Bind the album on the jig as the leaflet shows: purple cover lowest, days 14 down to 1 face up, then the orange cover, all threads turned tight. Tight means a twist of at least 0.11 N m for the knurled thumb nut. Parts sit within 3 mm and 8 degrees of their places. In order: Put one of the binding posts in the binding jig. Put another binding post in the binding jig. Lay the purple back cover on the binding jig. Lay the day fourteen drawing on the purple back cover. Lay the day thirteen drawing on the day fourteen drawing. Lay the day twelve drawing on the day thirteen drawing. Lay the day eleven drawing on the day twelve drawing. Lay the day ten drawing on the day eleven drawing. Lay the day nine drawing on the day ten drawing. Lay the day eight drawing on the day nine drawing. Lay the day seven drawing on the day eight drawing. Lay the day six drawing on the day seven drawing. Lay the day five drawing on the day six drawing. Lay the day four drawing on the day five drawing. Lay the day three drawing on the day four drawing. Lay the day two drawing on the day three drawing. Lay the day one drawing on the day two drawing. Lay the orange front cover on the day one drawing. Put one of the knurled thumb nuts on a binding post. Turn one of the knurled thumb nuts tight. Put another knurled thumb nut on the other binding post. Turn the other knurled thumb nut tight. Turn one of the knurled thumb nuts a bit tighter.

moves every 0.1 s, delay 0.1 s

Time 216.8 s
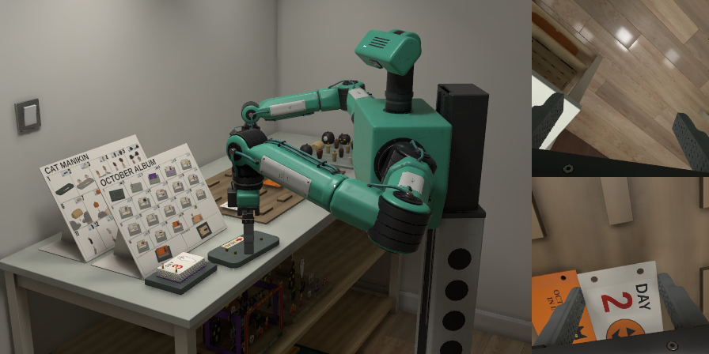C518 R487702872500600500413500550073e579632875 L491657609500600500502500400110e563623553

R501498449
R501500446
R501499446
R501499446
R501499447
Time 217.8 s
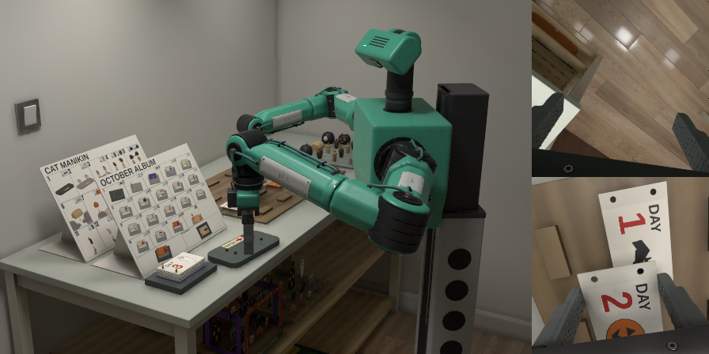C518 R488701813500600500413500550073e560639872 L491657609500600500502500400110e563623553

R501499447
R500498447
R500499447
R498500447
R495500447e452511472
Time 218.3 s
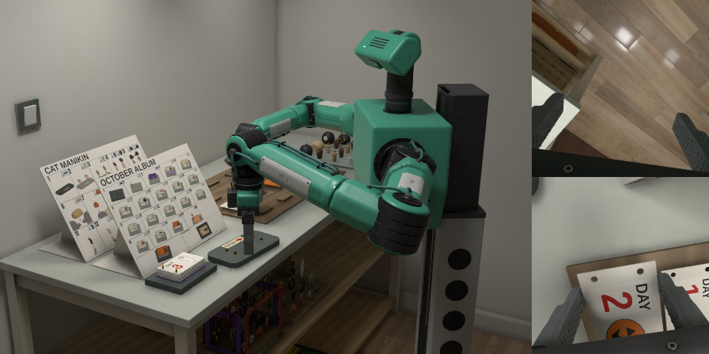C518 R487701784500600500413500550073e537646862 L491657609500600500502500400110e563624553

R492499448
R490499449
R488499449
R485499450
R483499451
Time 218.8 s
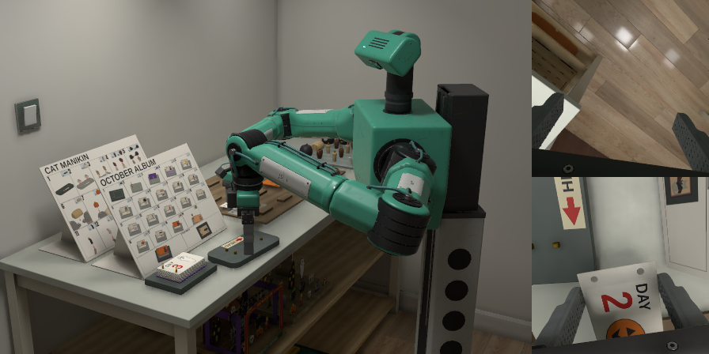C518 R480701755500600500413500550073e512651842 L491658609500600500502500400110e563624553

R481499452
R478499453
R477499454
R476499454
R475499454499499500500
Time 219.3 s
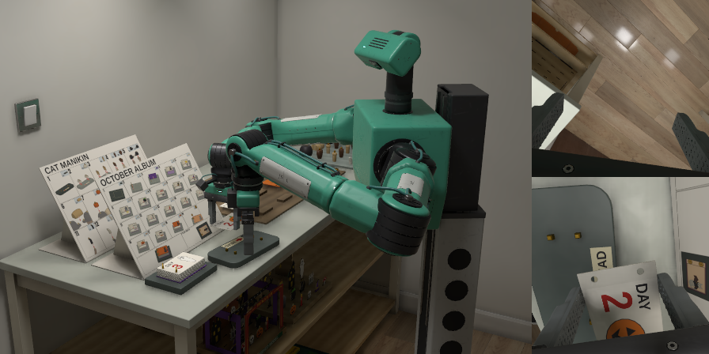C518 R469701731500600501413500550073e498653822 L491658609500600500502500400110e563624553

R475499455
R475498455
R475498455
R474499455
R475499456
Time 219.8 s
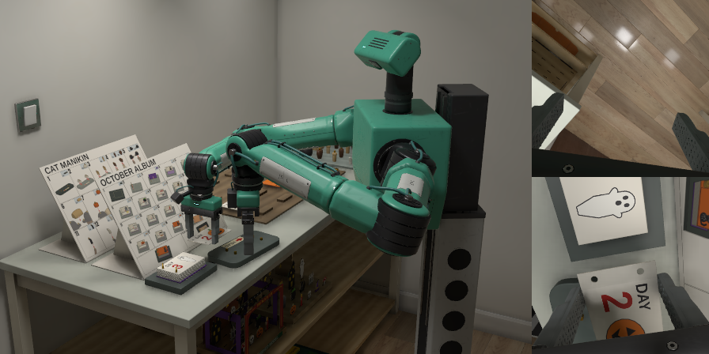C518 R454702702501600500413501549073e487652789 L491658609500600500502500400110e563624553

R475498456
R476498458
R480499465
R485499475
R491499485
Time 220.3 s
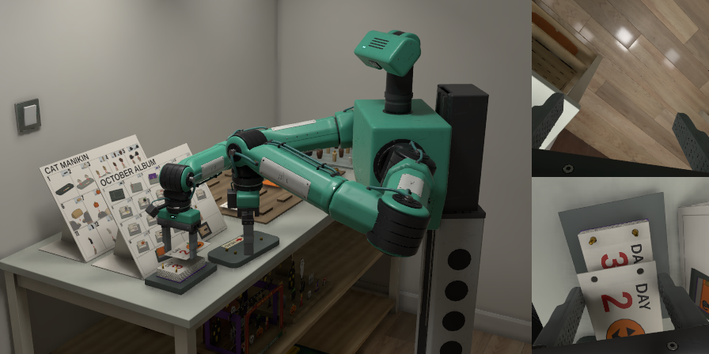C518 R442701681501600500413501549073e486648763 L491658609500600500502500400110e563624553

R495499493
R498499498
hold
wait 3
R501499502
R501499503
